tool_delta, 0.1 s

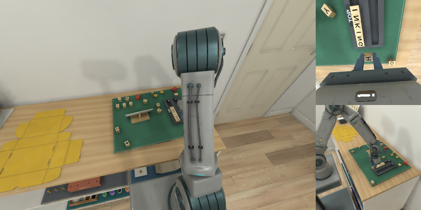R 159 624 503, -4 100 -1, 96 4 27, 25. Base. Camera 718, 0 72 69, 100 0 0

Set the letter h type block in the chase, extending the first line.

R567488498504500499492 B500500500
